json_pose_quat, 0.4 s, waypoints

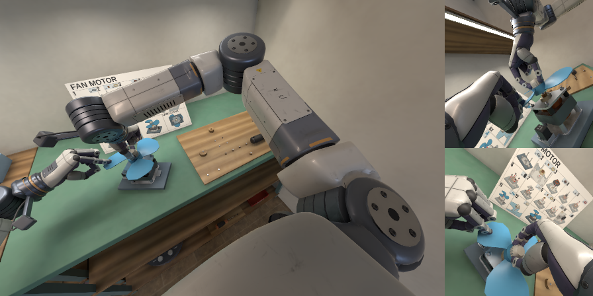R 555 7 142, 0 1 -100, 98 -19 0, 21, tips 12 28 124, 24 61 124, 8 66 125, -10 42 57, -22 41 51. L 581 82 124, 15 -81 -57, -11 56 -82, 0, tips 21 -44 81, 17 -49 125, 6 -44 75, -10 -40 66, -22 -39 60. Base. Camera 113 -46 511, 55 -40 -73, -59 -81 0
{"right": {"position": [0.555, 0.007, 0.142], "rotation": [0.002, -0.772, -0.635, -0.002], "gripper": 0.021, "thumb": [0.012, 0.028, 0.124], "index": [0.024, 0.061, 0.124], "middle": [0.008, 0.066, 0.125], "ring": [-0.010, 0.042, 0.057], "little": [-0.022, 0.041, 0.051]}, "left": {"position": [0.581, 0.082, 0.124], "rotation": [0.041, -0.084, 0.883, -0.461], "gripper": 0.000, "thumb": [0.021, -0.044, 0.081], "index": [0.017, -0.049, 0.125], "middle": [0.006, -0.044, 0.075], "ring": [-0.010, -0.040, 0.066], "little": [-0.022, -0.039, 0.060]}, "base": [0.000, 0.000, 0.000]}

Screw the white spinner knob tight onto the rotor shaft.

{"right": {"position": [0.556, 0.004, 0.140], "rotation": [0.000, -0.984, -0.179, 0.000], "gripper": 0.006, "thumb": [0.020, 0.062, 0.110], "index": [0.021, 0.048, 0.119], "middle": [0.005, 0.047, 0.117], "ring": [-0.010, 0.043, 0.056], "little": [-0.022, 0.042, 0.051]}, "left": {"position": [0.581, 0.081, 0.122], "rotation": [0.040, -0.084, 0.883, -0.460], "index": [0.017, -0.050, 0.124], "ring": [-0.010, -0.040, 0.067]}}
